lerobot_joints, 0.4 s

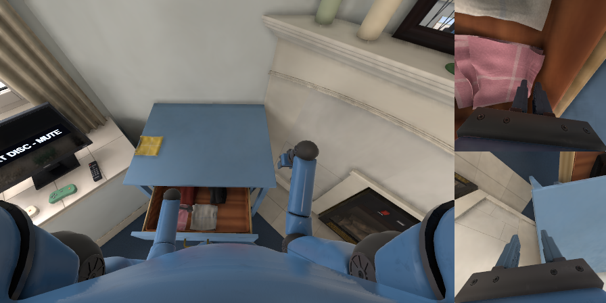R joints 10 3 116 3 -104 -9, 489 -276 287, 27 0 -96, 0 100 0, 44. L joints 7 -9 81 -15 -94 82, 265 294 43, -39 20 -90, -92 0 40, 15. Torso joints 679. Base. Head 0 56. Camera 101 0 987, 56 0 -83, 0 -100 0
{"right_j1.pos": 9.8, "right_j2.pos": 3.4, "right_j3.pos": 116.1, "right_j4.pos": 2.7, "right_j5.pos": -103.8, "right_j6.pos": -8.8, "right_grip.pos": 47, "left_j1.pos": 7.0, "left_j2.pos": -8.8, "left_j3.pos": 81.5, "left_j4.pos": -14.5, "left_j5.pos": -94.4, "left_j6.pos": 82.4, "left_grip.pos": 16, "t1.pos": 678.8, "forward.pos": 0.0, "left.pos": 0.0, "turn_left.pos": 0.0, "pan.pos": 0.0, "tilt.pos": 56.2}

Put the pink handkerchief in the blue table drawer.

{"right_j1.pos": 9.8, "right_j2.pos": 3.4, "right_j3.pos": 116.1, "right_j4.pos": 2.7, "right_j5.pos": -103.8, "right_j6.pos": -8.8, "right_grip.pos": 47, "left_j1.pos": 7.2, "left_j2.pos": -11.4, "left_j3.pos": 89.2, "left_j4.pos": -14.3, "left_j5.pos": -96.9, "left_j6.pos": 81.5, "left_grip.pos": 23, "t1.pos": 678.8, "forward.pos": 0.1, "left.pos": 0.0, "turn_left.pos": 0.0, "pan.pos": 0.0, "tilt.pos": 56.3}
